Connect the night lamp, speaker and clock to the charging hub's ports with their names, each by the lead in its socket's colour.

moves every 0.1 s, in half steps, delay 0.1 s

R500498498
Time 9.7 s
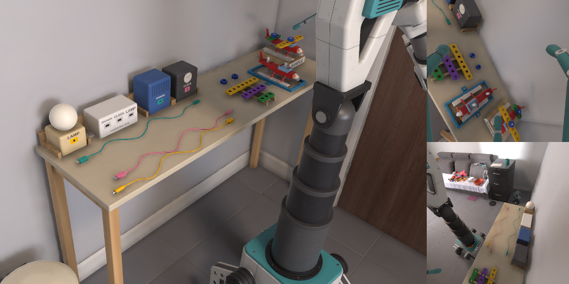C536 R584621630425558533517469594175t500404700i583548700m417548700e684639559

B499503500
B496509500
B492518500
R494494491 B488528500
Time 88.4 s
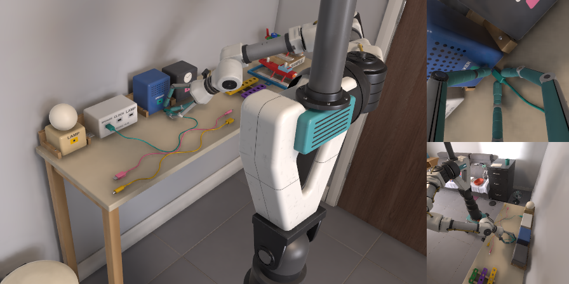C536 R477702578434568532561573470017t500478699i511504699m489504699e599605542

Ri488501497m513499497
Ri488502497
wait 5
R507496493
R514492489
R517478484500508500500
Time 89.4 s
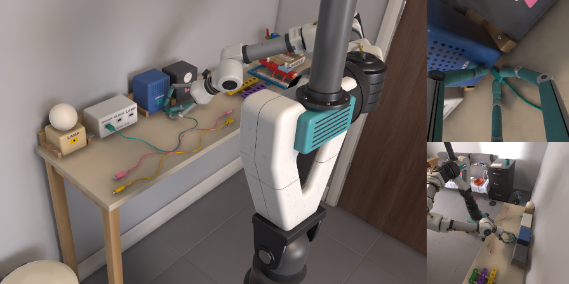C536 R477702578434568532561573470018t500476699i510503700m489504699e600605542

R515464481500516500500
R509452474500526500500
R507448472500534500500
R502446469500534500500
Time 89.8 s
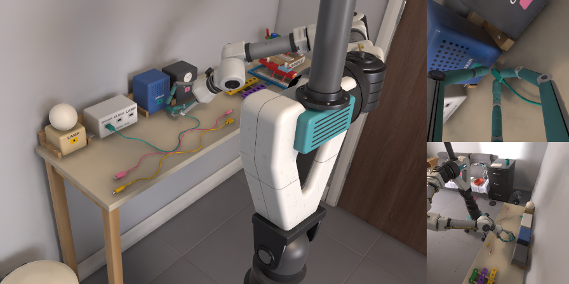C536 R480698576437568536559573465018t500476699i510505700m489504700e604606541

R500450469502532500500
R489466478
R479484488
R481496496500504500500
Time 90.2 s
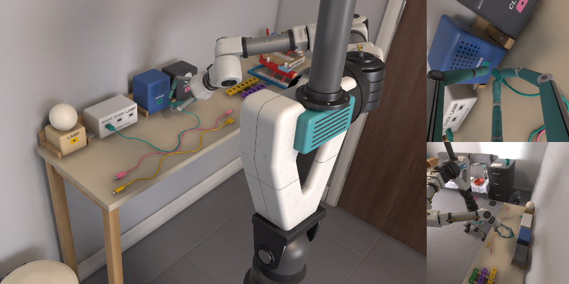C536 R480691572444568547552573456018t500476699i510505700m489504700e603607541

hold
hold
hold
R494498501500494500500
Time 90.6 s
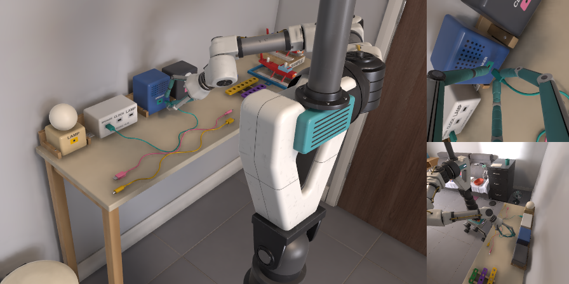C536 R478690572445568548551573455018t500476699i510505700m489504700e601607542

R487500505498490498500e492492502
R483502507e486492503
R483502505e484494503
R487504505
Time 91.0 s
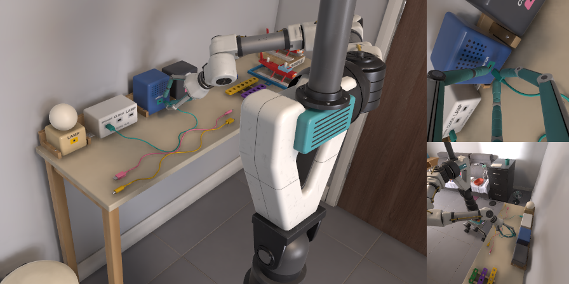C536 R476691573443569545553573456018t500476699i510505700m489504700e600606542

R490504502
R492502502
R496500499
hold
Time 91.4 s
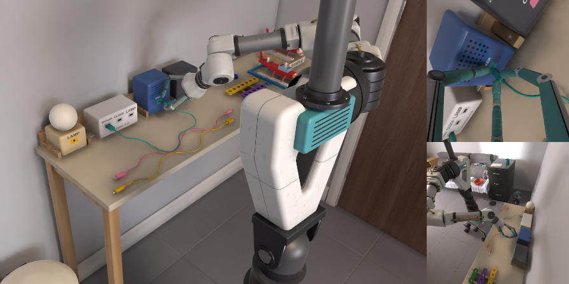C536 R474692574443569544553572456018t500476699i510505700m489504700e598606542

hold
R500498498
R498500498
R496500499
R496500499
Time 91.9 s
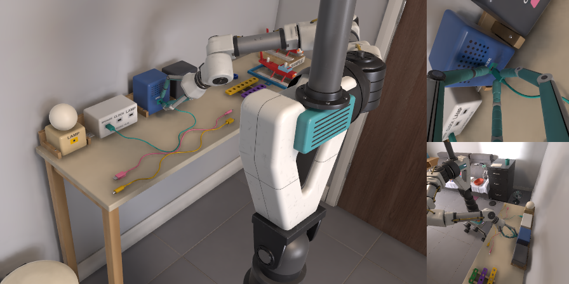C536 R474692574443569545553572456018t500476699i510505700m489504700e597606542

R494498501
hold
R496496501
hold
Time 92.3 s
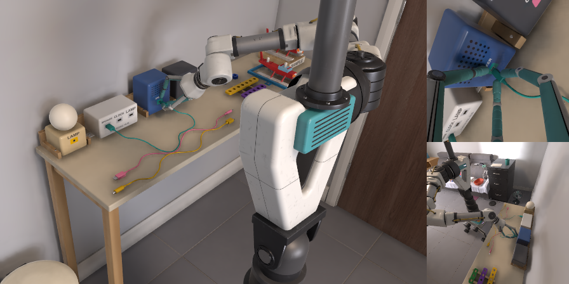C536 R473692574443569544554572456019t500476699i510506700m489504700e597607543

hold
Rt500513500i484490493m516493494
Ri483490492m517493493
hold
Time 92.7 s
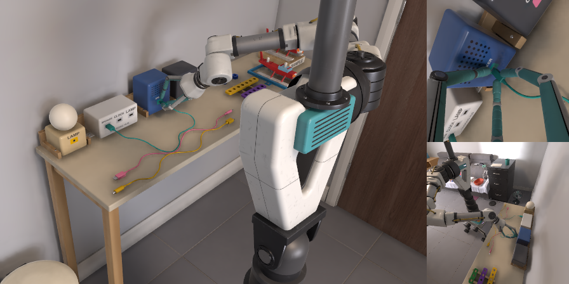C536 R473692574443569544554572456013t500483700i511504699m490503699e597607543

Rt500503500i483496494m516497494
Rm516498495
hold
hold
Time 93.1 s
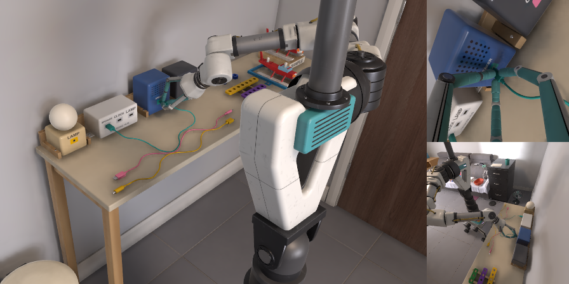C536 R473692574443569544554572456008t500489700i510502699m490501699e597607543

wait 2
R496500501503500504500
R495502503505500505500
R491502506507500507500
R489500508508500509500
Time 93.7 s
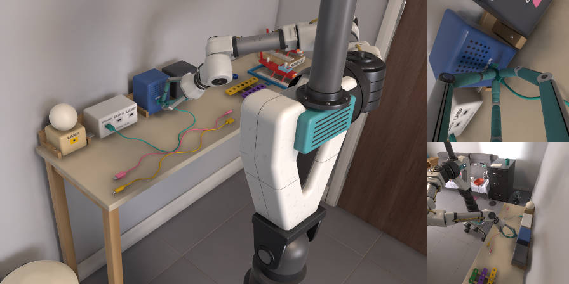C536 R473693574442568545553573457008t500489700i510503699m490502699e597607542

R486500511508500509500
R486498511506500509500
hold
hold
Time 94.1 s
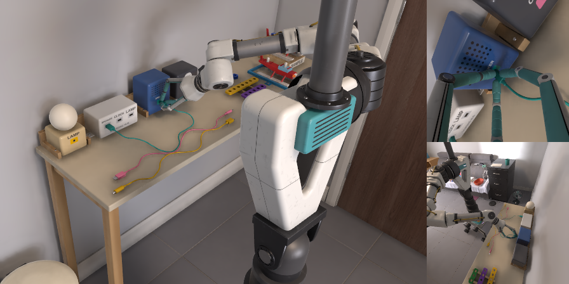C536 R472693575440564547550577460009t500489700i510505699m489503699e597609542

R494496501502500502500
R500498498
R503498495
R505500493
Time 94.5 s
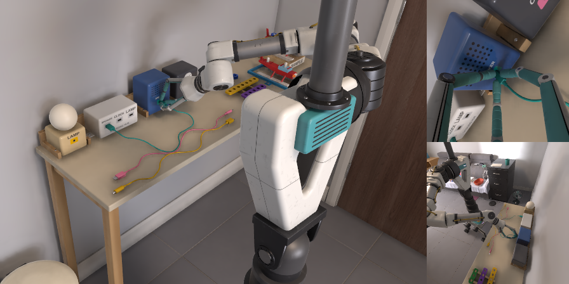C536 R472693576439563548549578460009t500489700i510505699m489504699e597610542

hold
R503498495
hold
hold
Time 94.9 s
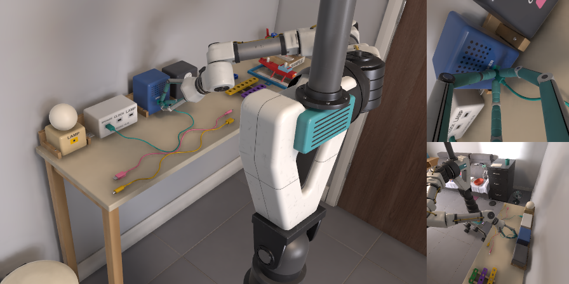C536 R472693575439563548549578461008t500489700i510503699m489502699e598610542

hold
hold
R501496496
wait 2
Ri492498497m508499497
Ri499500500m500500501
Rt500499500i501501500m499501500
Rt500498500i501501500m499501500
Rt500497500i501501499m499501499
Rt500496500i502501500m498502500
Rt500492500i507505500m494506500
Ri506506501m495506500
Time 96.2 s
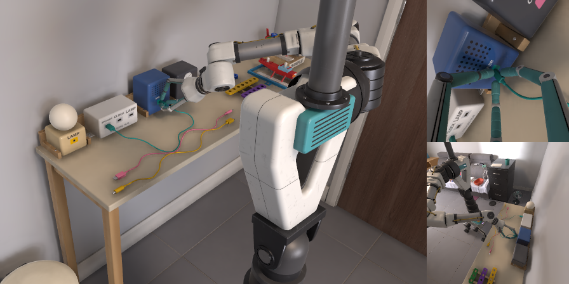C536 R472693575439563548549578461016t500485700i513504699m486504699e599610542

Rm497505500
Rm499503500
R503496495
R505492493
R512482487
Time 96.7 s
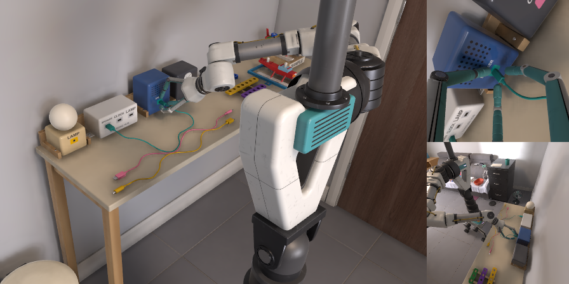C536 R472693575439563548549578461029t500479700i518510700m482510699e599610542

R520466478
R521458463500496498500i500501500e530478496
R516456446497486496500e532470496
R505466432496474493500e524466497
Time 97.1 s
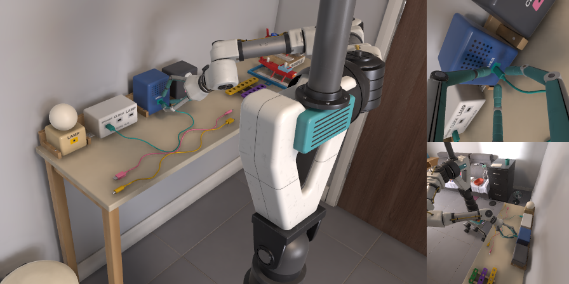C536 R475689572439563548549578461029t500479700i518510700m482510699e602608541

R495476424494464489500
R486484419493456487500
R480488418493452487500
R478492419495450487500
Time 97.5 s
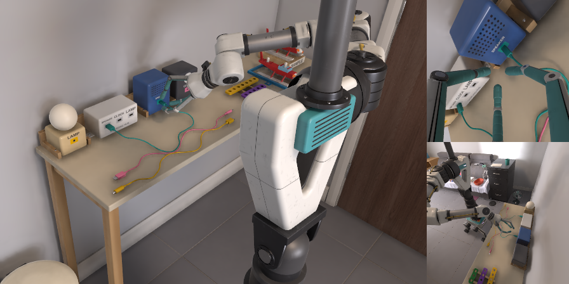C536 R475685560435567535559574468029t500479700i518511700m481510699e605603541

R476492419496450489500
R475492417496450491500e481476506
R476494419498450490500
R476496419498450492500
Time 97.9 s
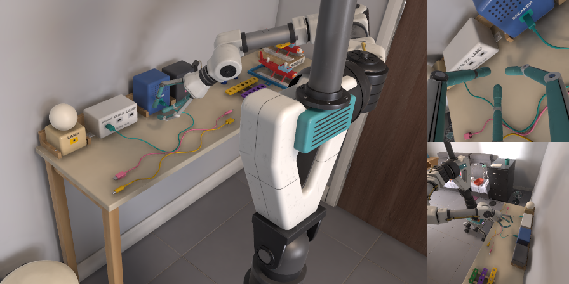C536 R471685546433573515571569484029t500479700i518511700m481510699e602599542

R473496418501450494500
R473498416499450496500
R475500415500450498500
R475502415500450500500
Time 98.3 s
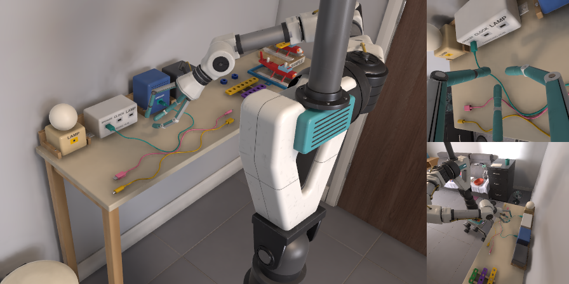C536 R467684532434575497575566504029t500479700i518511700m481510699e597598543

R475504417500450502500
R475506415501450504500
R475510415499450504500
R473512418497450507500
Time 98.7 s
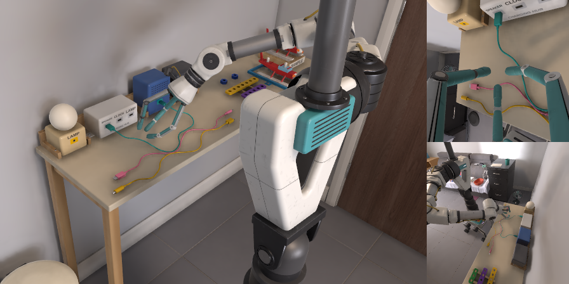C536 R463685518438576479571566525029t500479700i518511700m481510699e592604543

R474516420497450507500
R474522422495450507500
R473526428496452509500
R473530438494454509500
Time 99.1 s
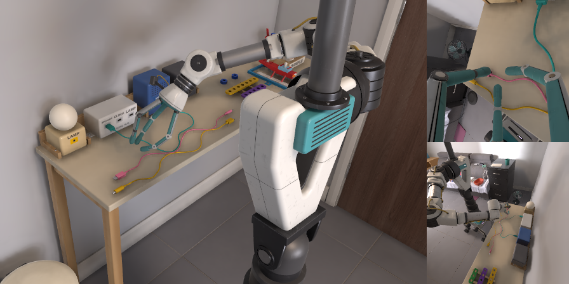C536 R459688504444573461560568542029t500479700i518511700m481510699e585612543

R477532454493460507500
R484526469495470505500
R491516484
hold
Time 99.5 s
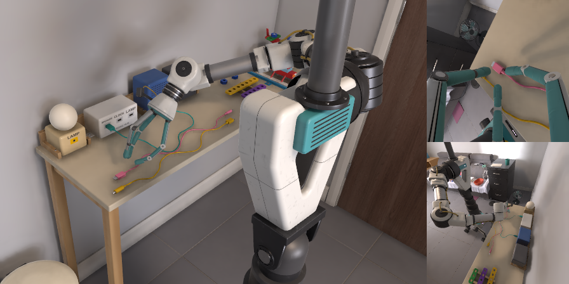C536 R456693495452570446546572552029t500479700i518511700m481510699e577621541

hold
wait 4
R500500498
hold
hold
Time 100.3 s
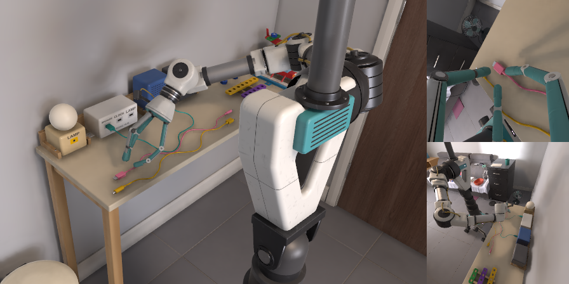C536 R455694494453569445544572553029t500479700i518511700m481510699e576623541

R489508488e487502498
R479518476
R473528469
R473532469500498500500
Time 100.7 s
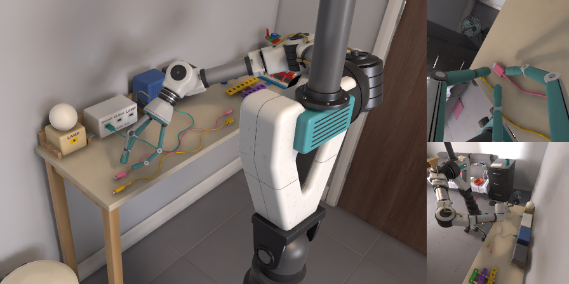C536 R454696492453569445544572553029t500479700i518511700m481510699e574623541

R481534475
R489532484
hold
R499510496
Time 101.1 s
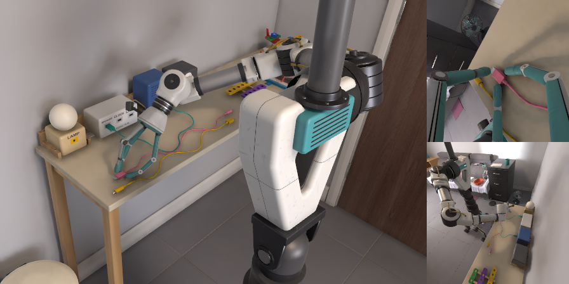C536 R450701489454569444544573553027t500479700i518509699m482509699e569626539

Rm500503501
Ri501504501m499504501
Ri502505501m500505501
Ri502506502m499506502
Rt500496500i482493498m518494498
Ri482494498
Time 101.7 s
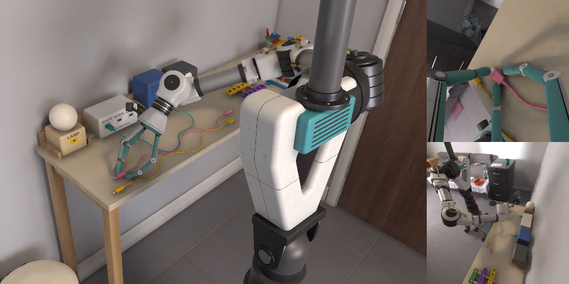C536 R450702489454569444543573553026t500479700i517507698m482507699e569627539

Ri487495498m513496498
Ri489502498m511503498
Ri489503498
hold
hold
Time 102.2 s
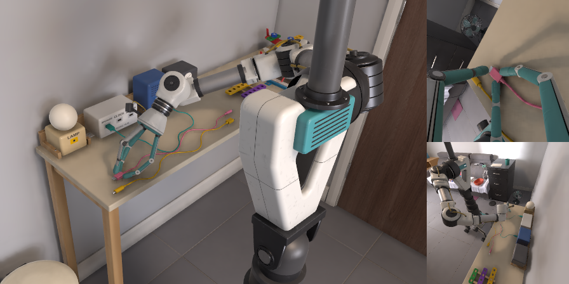C536 R450702489454569444543573553021t500475700i512503700m487503700e569627539

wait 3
R502486498
R502472498
R502456502502508498500
R504446507505518497500
R507446513507530495500
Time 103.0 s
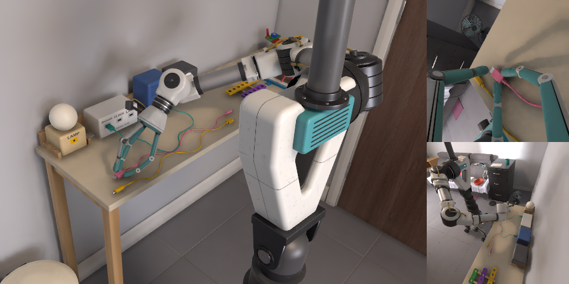C536 R450699489454569445544572553022t500475700i512506701m487506700e570625539

R506450519509538492500
R507454525506544491500e518416517
R505456527506546491500e511412514
R507460533506548491500e508408511
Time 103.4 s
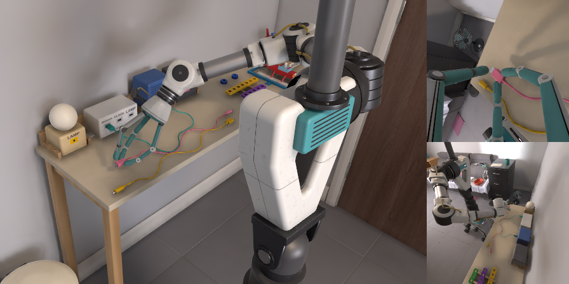C536 R451691493447573457556568546022t500475700i512506701m487507700e573614542

R507464535505548493500e505412507
R507470537505548493500
R508474539503546493500
R506478540503546493500
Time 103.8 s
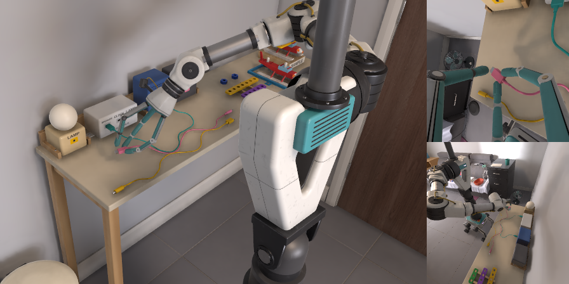C536 R452686500441576474570565531022t500475700i512506701m487507700e574599544

R506482542501546494500
R507488544501548496500
R507492546500548498500
R505496546500550500500e498486498
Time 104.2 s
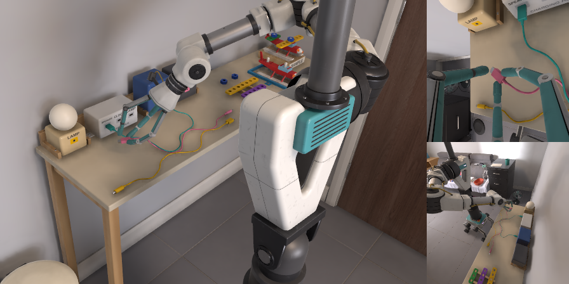C536 R452683508439578490577562513022t500475700i512506701m487507700e572589543

R505498546500548502500e500498500
R503500546501548504500e498506500
R505502544501548506500e498520500
R505504546501548506500
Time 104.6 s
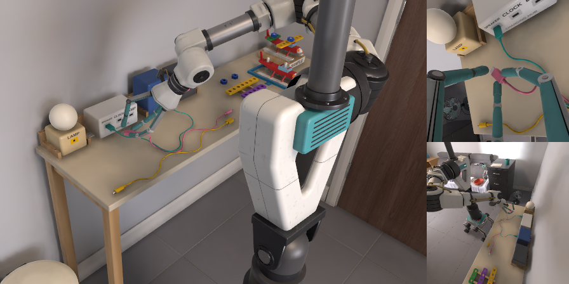C536 R453683517438578506577563492022t500475700i512506701m487507700e572588543

R505506544504548507500
R503508544504548509500
R500512543506548509500
R496514542506548511500
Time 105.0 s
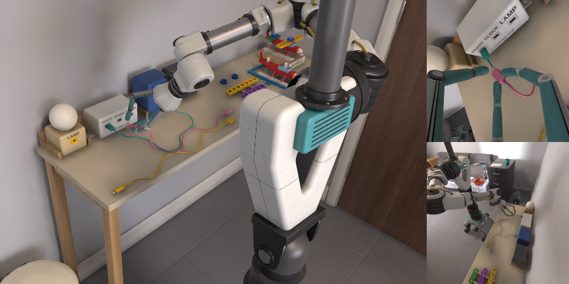C536 R454685526439575524570566473022t500475700i512506701m487506700e572592544

R489518539508548511500e458538496
R480520534506542509500
R473522530505534507500
R468522523505522505500
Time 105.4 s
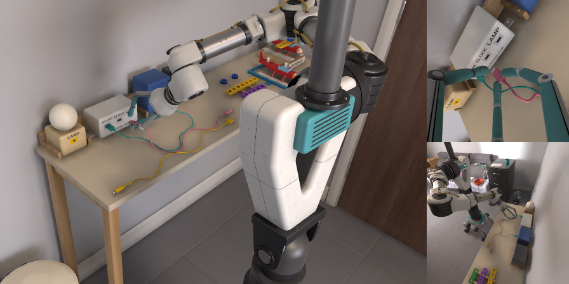C536 R453687534443571541558570458022t500475700i512506701m487506700e566599543

R471522516
R478514511
hold
hold
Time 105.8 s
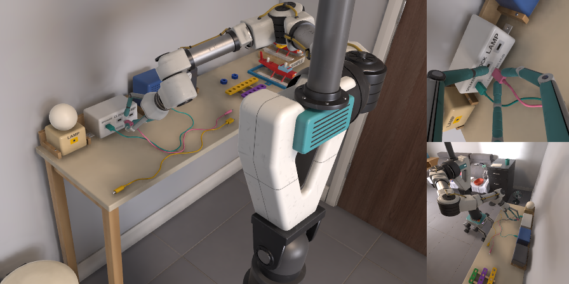C536 R449691538446569548552572454022t500475700i512506701m487507700e559603542

R499498496500500500500
hold
hold
hold
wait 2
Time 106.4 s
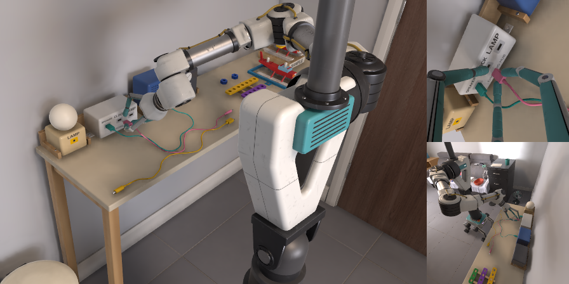C536 R448691538446569548552572454022t500475700i512506701m487507700e559603541

R499496496
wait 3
R498498498503500504500
R494500501505500507500
R492504502508500511500
R492504502510500510500
